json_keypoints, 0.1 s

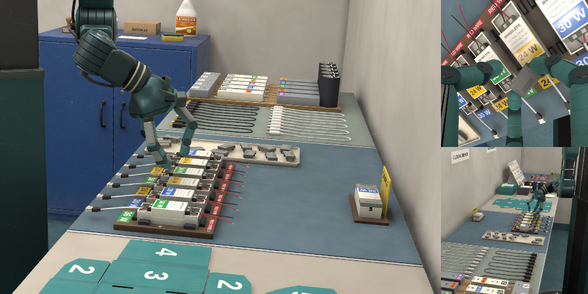R 132 -280 88, 33 -10 -94, -90 28 -34, 41, tips 0 -24 151, 26 15 152, -28 16 152. Base. Camera -401 -1351 462, 49 82 -28, 86 -50 5
{"arm": {"points": [93.1, -268.2, 201.0, 159.4, -288.7, 98.4, 104.9, -271.4, 77.8], "thumb": [0.0, -24.4, 150.7], "index": [25.7, 14.8, 152.1], "middle": [-27.8, 16.0, 152.2]}, "base": [0.0, 0.0, 0.000]}

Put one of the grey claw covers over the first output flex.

{"arm": {"points": [61.8, -298.8, 192.0, 117.9, -331.6, 88.5, 80.6, -310.6, 71.8], "thumb": [0.0, -24.1, 150.6], "index": [20.0, 11.6, 150.0], "middle": [-22.0, 12.2, 150.5]}}
